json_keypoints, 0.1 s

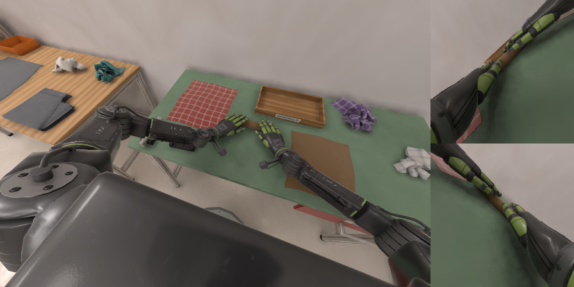R 531 -68 820, 42 24 -88, 76 44 48, 30, tips 56 104 75, 27 145 94, 4 153 103, -18 144 98, -40 123 85. L 529 86 820, 41 -23 -88, -77 44 -47, 30, tips 55 -104 74, 27 -147 93, 5 -152 103, -18 -144 98, -40 -123 85. Base. Head 20 58. Camera 87 23 1428, 50 18 -85, 34 -94 0
{"right": {"points": [480.8, -97.2, 925.1, 511.7, -79.4, 807.9, 549.7, -57.4, 831.9], "thumb": [55.5, 103.8, 74.7], "index": [26.8, 144.6, 94.4], "middle": [4.5, 153.0, 103.0], "ring": [-17.9, 144.4, 97.6], "little": [-39.7, 122.9, 85.4]}, "left": {"points": [479.6, 113.8, 925.4, 509.6, 97.1, 807.7, 548.2, 75.0, 831.5], "thumb": [55.4, -103.8, 74.4], "index": [27.0, -146.5, 93.3], "middle": [4.6, -152.0, 103.3], "ring": [-17.6, -144.3, 97.8], "little": [-39.7, -123.1, 85.2]}, "base": [0.0, 0.0, 0.000], "head": [0.348, 1.012]}

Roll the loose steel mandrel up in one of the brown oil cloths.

{"right": {"points": [482.9, -96.8, 922.4, 514.3, -78.9, 805.7, 549.4, -58.5, 827.3], "thumb": [55.2, 103.9, 74.8], "index": [26.0, 140.4, 99.2], "middle": [4.5, 152.0, 103.0], "ring": [-17.8, 143.6, 98.3], "little": [-39.7, 123.3, 85.0]}, "left": {"points": [481.6, 113.5, 924.0, 511.8, 96.7, 806.5, 548.9, 75.5, 829.0], "thumb": [55.8, -103.8, 74.8], "index": [27.0, -144.0, 95.4], "middle": [4.1, -151.5, 103.8], "ring": [-17.6, -144.8, 97.0], "little": [-39.5, -122.7, 85.8]}, "base": [-0.2, -0.2, 0.000], "head": [0.345, 1.012]}
